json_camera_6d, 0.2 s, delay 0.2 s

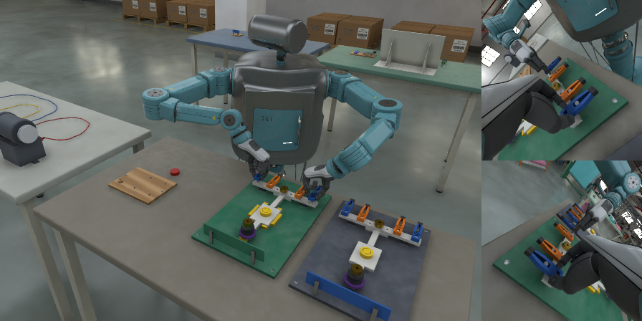R 62 54 1262, -1 87 48, 84 27 -48, 8, tips 18 30 124, 19 61 126, 6 45 62. L 236 113 1168, -4 85 53, 83 32 -46, 8, tips 18 -31 124, 17 -62 126, 6 -45 62. Base. Camera 748, 2 -86 -51
{"right": {"position": [0.062, 0.054, 1.262], "rotation": [0.549, -0.401, 0.734, 0.836, 0.273, -0.476], "gripper": 0.008, "thumb": [0.018, 0.030, 0.124], "index": [0.019, 0.061, 0.126], "middle": [0.006, 0.045, 0.062]}, "left": {"position": [0.236, 0.113, 1.168], "rotation": [0.562, -0.418, 0.714, 0.826, 0.324, -0.461], "gripper": 0.008, "thumb": [0.018, -0.031, 0.124], "index": [0.017, -0.062, 0.126], "middle": [0.006, -0.045, 0.062]}, "base": [0.000, 0.000, 0.000]}

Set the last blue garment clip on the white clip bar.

{"right": {"position": [0.061, 0.062, 1.266], "rotation": [0.547, -0.405, 0.733, 0.837, 0.268, -0.477], "gripper": 0.000, "thumb": [0.020, 0.051, 0.117], "index": [0.020, 0.040, 0.117], "middle": [0.006, 0.045, 0.062]}, "left": {"position": [0.235, 0.121, 1.172], "rotation": [0.562, -0.417, 0.714, 0.827, 0.323, -0.461], "gripper": 0.000, "thumb": [0.020, -0.051, 0.117], "index": [0.019, -0.041, 0.118], "middle": [0.006, -0.045, 0.062]}, "base": [0.000, 0.000, 0.000]}
